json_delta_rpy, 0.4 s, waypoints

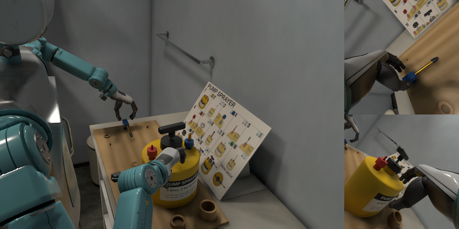R 414 -66 172, 41 32 -85, 67 52 52, 69, tips 15 5 125, 24 89 126, 6 89 125. L 407 469 78, 0 0 -100, -100 -1 0, 40, tips 15 -20 124, 24 -74 125, 6 -74 126. Base. Camera 143 -644 696, 36 81 -47, 92 -39 5

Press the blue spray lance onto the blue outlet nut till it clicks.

{"right": {"position": {"x": 0.2, "y": 0.0, "z": -0.2}, "thumb": {"thumb_x": 0.0, "thumb_y": -0.5, "thumb_z": 0.0}, "index": {"index_x": 0.0, "index_y": -0.8, "index_z": -0.8}, "middle": {"middle_x": 0.2, "middle_y": 0.3, "middle_z": 0.6}}, "left": {"position": {"x": 0.6, "y": -0.6, "z": -25.1}, "thumb": {"thumb_x": 0.3, "thumb_y": -0.3, "thumb_z": 0.0}, "index": {"index_x": 0.0, "index_y": -0.1, "index_z": 0.0}, "middle": {"middle_x": 0.0, "middle_y": 0.4, "middle_z": 0.0}}, "base": {"forward": 0.1, "left": 0.0, "turn_left": 0.0}}
